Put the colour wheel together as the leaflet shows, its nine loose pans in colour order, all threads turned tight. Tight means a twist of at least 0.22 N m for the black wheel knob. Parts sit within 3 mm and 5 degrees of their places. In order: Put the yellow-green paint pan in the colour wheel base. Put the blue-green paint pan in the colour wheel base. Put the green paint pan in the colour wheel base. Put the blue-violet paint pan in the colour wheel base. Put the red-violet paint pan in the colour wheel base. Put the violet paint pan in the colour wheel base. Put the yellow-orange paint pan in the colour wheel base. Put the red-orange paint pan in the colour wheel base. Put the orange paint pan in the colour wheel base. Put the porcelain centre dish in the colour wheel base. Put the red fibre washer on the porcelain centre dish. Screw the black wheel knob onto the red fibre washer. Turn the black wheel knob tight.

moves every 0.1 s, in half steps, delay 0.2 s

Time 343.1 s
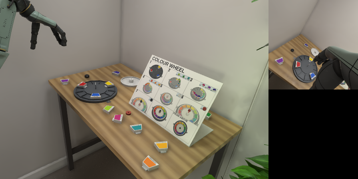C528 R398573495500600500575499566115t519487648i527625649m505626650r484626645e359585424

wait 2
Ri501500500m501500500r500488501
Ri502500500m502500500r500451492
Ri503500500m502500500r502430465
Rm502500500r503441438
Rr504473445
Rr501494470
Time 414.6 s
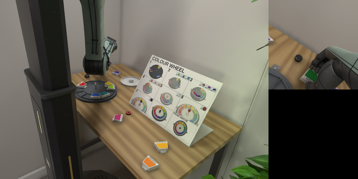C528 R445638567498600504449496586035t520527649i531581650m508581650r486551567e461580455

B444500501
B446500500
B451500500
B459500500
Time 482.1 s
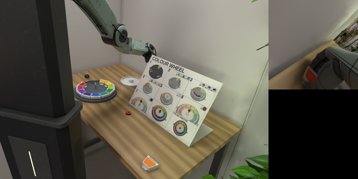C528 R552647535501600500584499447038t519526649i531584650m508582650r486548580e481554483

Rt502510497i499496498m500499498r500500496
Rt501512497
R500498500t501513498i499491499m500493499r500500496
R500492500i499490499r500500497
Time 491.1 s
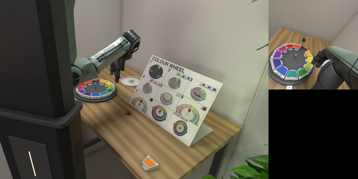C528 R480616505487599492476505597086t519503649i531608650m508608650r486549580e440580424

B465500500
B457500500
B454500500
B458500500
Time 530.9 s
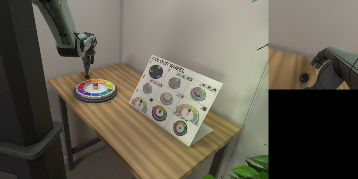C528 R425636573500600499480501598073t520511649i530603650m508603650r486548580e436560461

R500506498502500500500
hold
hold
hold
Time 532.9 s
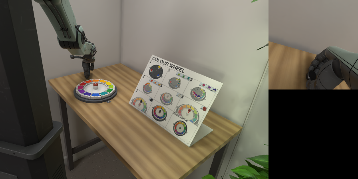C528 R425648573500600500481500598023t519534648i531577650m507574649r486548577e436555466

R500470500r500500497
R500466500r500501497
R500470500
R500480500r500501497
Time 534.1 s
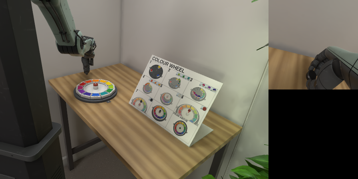C528 R425640570500600500481500598023t519534648i531577650m508574649r486552568e435559458

B481500500
hold
hold
hold
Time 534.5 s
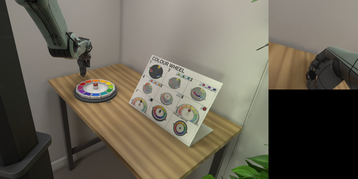C528 R422638559500600501481499598023t519534648i531577650m508574649r486552568e433559449

hold
hold
hold
hold
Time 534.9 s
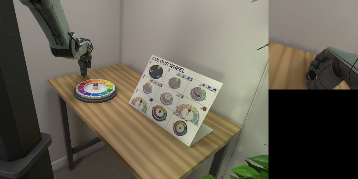C528 R422639561500600500481500598023t519534648i531577650m508574649r486552568e433559450

hold
hold
hold
R501484492500488500500
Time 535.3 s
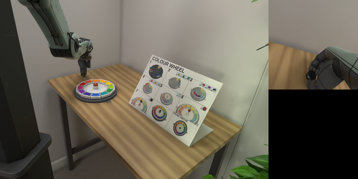C528 R423640562500600500481500598023t519534648i531577650m508574649r486552568e433559449

R507472487500474500500
R513468485500466500500t502518495i498488496
R519470481500462500500t502520494i498486496m500493497
R524470470500454502500t503523493i498485495m500491497
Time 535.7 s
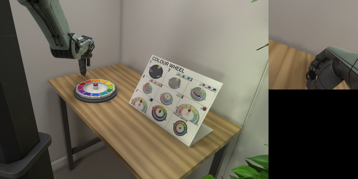C528 R423636559500600500468500595023t519534648i531577650m508574649r486552568e435560449

R529472460498446502500t503524492
R533476452498442500500
R537480449500440500500
R540486449498438502500
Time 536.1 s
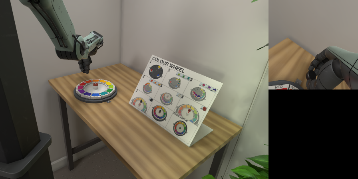C528 R429630552500600501436500577022t519534648i531577650m508574650r486552568e440560447

R538488449498436502500
R538490449498436500500
R538494447496438500500
R538494447496438500500
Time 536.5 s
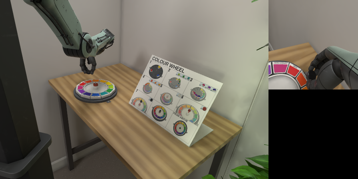C528 R438627539500600502406500534022t519534648i531577650m508574650r486552568e448557450

R537494449498438500500
R535498451498444498500
R531506458498450498500
R522516468496464500500
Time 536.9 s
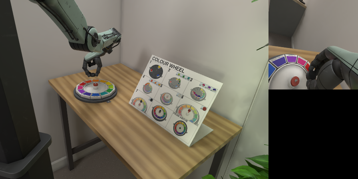C528 R446626528500600502401500490022t519534648i531577650m508574650r486552568e453552455

R515522481496478500500
R507516489498488500500t503520495m500492497
Rt503517495i498487496m500493497
Rt503516496i498488497m500494498
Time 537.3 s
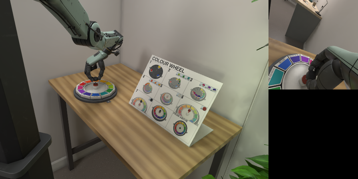C528 R449630524499600500404500471022t519534648i531577650m508574650r486552568e454548458

hold
hold
R498504502500500498500
R496508502
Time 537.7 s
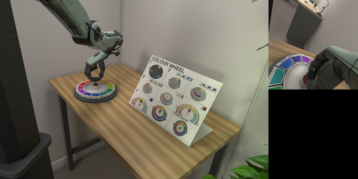C528 R449629523500600500405500470023t520533648i531577650m508574650r486552568e454548458

R496508502
R500508500
R500510500
R500510500
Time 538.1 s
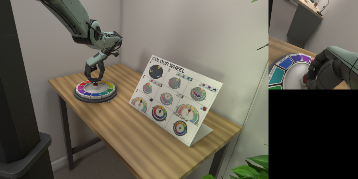C528 R449631524500600500405500470023t520533648i531577650m508574650r486552568e454547459

Rt502518495i497487495
Rt502517496i498488496
Ri498488496
hold
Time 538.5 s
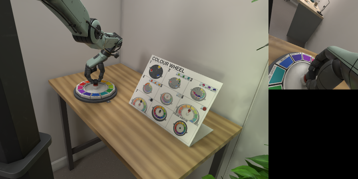C528 R449633524500600500405500470023t519533648i531577650m508574650r486552568e454546460

hold
R502502500
R502504500
R502506500
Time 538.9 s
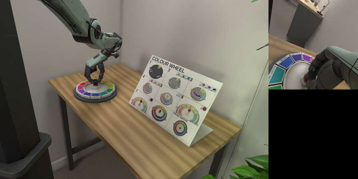C528 R449633524500600500405500470023t519533649i531577650m508574650r486552568e454546460

R500506500t503519495i498487496m500493497
R502504500t504522493i498486495m500492496
R502502500t504525492i497485495m500491496
hold
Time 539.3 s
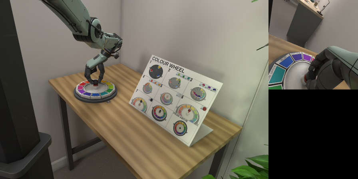C528 R449634524500600500405500470023t519533649i531576650m508574649r486552568e455545461

hold
R502502500500520500500t504526492i498483495
R502502500500540500500t504527491m499490496
R502502498500548498500
R502502498500556498500
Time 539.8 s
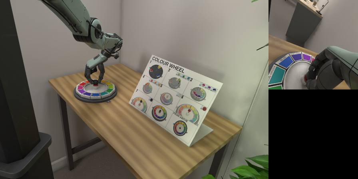C528 R449634524500600500403500476022t520534648i530577650m508574649r486552568e455547459

R500502500502564500500t505525492m500491497
R500502498502568500500
R500502498502572498500
R500502498500576498500t504524493i497485495m500492497
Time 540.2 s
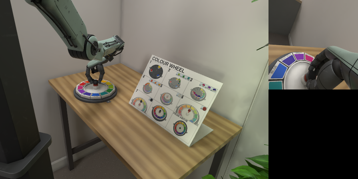C528 R449634524500600499402500517022t519533648i531576650m508574649r486552568e453561444

R500502498500576500500
R500502498502574500500t504523493
R498502498502572498500i498486495
R498502498500568498500t505523493m500493497
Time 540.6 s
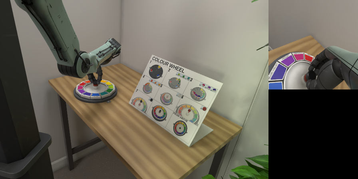C528 R449634524500600499430500572023t519533649i531576650m508574649r486552568e445573423

R498502498500562498500
R498502498500560498500
R498502498502558498500t505525492i497485495m499492497
R496502498502554500500
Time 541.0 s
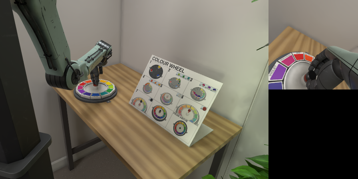C528 R449634524500600499473501596023t519533649i531576650m508574649r486552568e439577412

R496502498500554500500
R498502500500554498500
R498502500500554498500t506526492i498484495m500491497
R498502500500554500500
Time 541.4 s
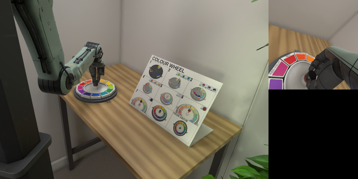C528 R449634524500600500515500599022t518533648i530576650m508574649r486552568e436578408

R498502500500556500500
R496502500498558500500
R496502500498560500500
R496502500500564498500
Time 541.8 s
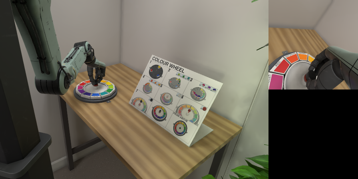C528 R449634523500600500554500584022t519533649i530576650m508574649r486552568e434578410

R496502500500568498500t505525492i498485495m500492497
R496502502498570500500
R496502502498574500500
R498502502498576500500
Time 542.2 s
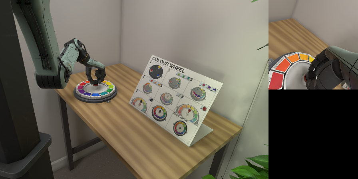C528 R449634523501600501587499549022t519533648i531576650m508574649r486552568e430575420

R498502502498576500500
R498502502498576500500
R498502504500574500500t506524493
R498502504500572500500
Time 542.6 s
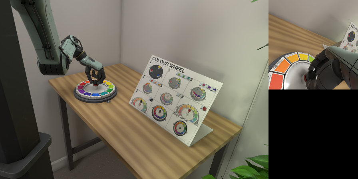C528 R449634523501600500600499501022t519533648i531576650m508574649r486552568e428569433

R500500504498568502500
R500500504498558502500
R500500504500550500500
R500500502500546502500
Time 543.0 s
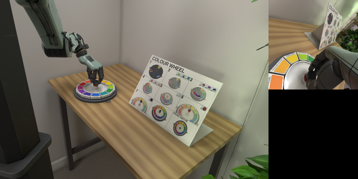C528 R449634523501600500584499445022t519533648i531576650m508574649r486552568e428554455

R500500502500530502500
R502500504500512500500
hold
hold
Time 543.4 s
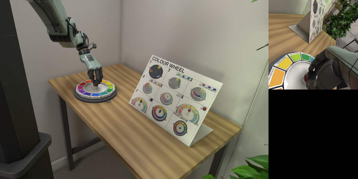C528 R449634523501600500567499426022t519533649i531576650m508574649r486552568e429547463

R502502502500498502500t505521494i498487496m500494498
R502502502500492502500t502509498i499495498m500497499
R502502502500474500500t499500500i500501500m500501500
R500502502500458500500t500499500
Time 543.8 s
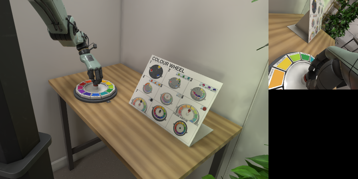C528 R449634523501600500567499425022t519533649i531576650m508574649r486552568e429546463

R500502502500448500500m500501500
R500502502502438500500t500499500i500501500m500501500
R500502502502432500500t500498500i500502500m500502500
R500500500500428500500t500494500i500506500m500507500r500499502
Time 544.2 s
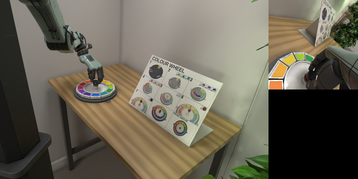C528 R449634523500600499587499451027t519531649i531578650m508576650r486552568e427559449

R500500500500426500500t500495500m500510500r500497507
R500502500502424500500t501498500r500497508
R500502500502424500500t501501500m500503500r500498508
R502500498502426500500m500499500r500499505
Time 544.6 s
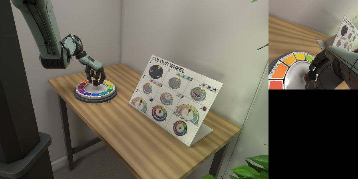C528 R449634523500600499600500497037t519527649i531583650m508582650r486551570e428568435

R502500498502426500500t500501500r500500503
R500500500502430500500r500500502
R500500500502434502500
R500500500502436502500
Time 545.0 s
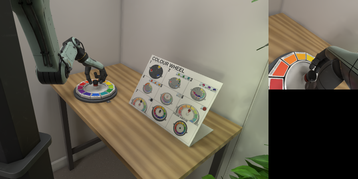C528 R449634523501600499586500552038t520527649i531585650m508585650r486548578e431575419

R500500500502440500500
R500500500502444500500
R500500500500446502500
R500500500500446502500
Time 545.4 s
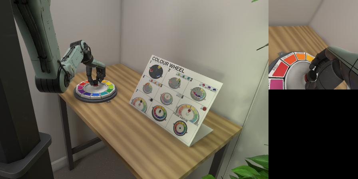C528 R449634523501600499547500588038t520528649i531585650m508585650r486548580e434578408

R500500500500446502500
R500500500500446502500
R500500500500448502500
R502500500500446502500
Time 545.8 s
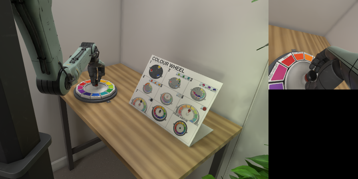C528 R449634523501600499507500600038t520528649i531585650m508585650r486548580e437578409

R502500500500444502500
R500498500500442502500
R500500500498438502500
R500500502498434502500
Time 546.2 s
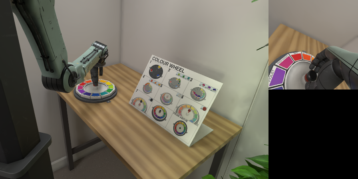C528 R449634523501600500466500594038t520528649i531585650m508585650r486548580e441576415

R500500502500430500500
R500500500498426500500
R502498500498426502500
R500498500498426502500
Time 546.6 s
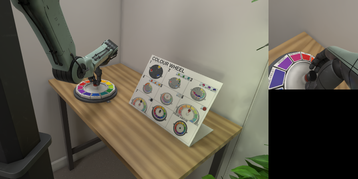C528 R449634523501600501428500570038t520528649i531585650m508585650r486548580e446572424

R500498500498428500500
R500498500498432500500
R500498500496438500500
R498498498496444500500
